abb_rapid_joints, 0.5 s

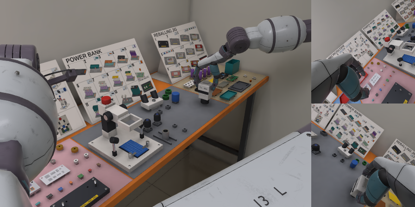R joints 96 71 -78 114 52 -56 48, 712 -351 99, 0 1 -100, 100 7 0, 52, tips 22 22 153, 30 94 155, 6 95 154. L joints 97 75 -64 107 79 -60 12, 726 419 224, 0 0 -100, -94 33 0, 42, tips 21 -27 153, 30 -89 155, 6 -89 154. Torso joints 406. Base. Camera 129 645 608, 59 -66 -47, -75 -66 -2
T_ROB_R: MoveAbsJ [96.2,71.3,-78.1,114.3,52.3,-56.0,48.2], vmax, fine, tool0;
T_ROB_R: g_MoveTo 52.3;
T_ROB_R: Set_thumb [21.7,22.0,152.8];
T_ROB_R: Set_index [30.1,94.4,154.5];
T_ROB_R: Set_middle [5.5,95.0,154.2];
T_ROB_L: MoveAbsJ [97.4,75.3,-63.7,106.8,78.7,-59.9,12.3], vmax, fine, tool0;
T_ROB_L: g_MoveTo 41.7;
T_ROB_L: Set_thumb [21.1,-26.8,153.0];
T_ROB_L: Set_index [30.1,-88.9,154.6];
T_ROB_L: Set_middle [6.0,-88.9,154.3];
Set_torso [406.0];
Set_base [0.0,0.0,0.0];

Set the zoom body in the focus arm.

T_ROB_R: MoveAbsJ [105.4,72.1,-73.9,116.6,63.2,-65.2,42.7], vmax, fine, tool0;
T_ROB_R: g_MoveTo 37.5;
T_ROB_R: Set_thumb [23.6,47.0,147.8];
T_ROB_R: Set_index [29.9,77.9,151.5];
T_ROB_R: Set_middle [5.6,85.6,152.1];
T_ROB_L: g_MoveTo 41.9;
T_ROB_L: Set_thumb [21.0,-27.0,153.0];
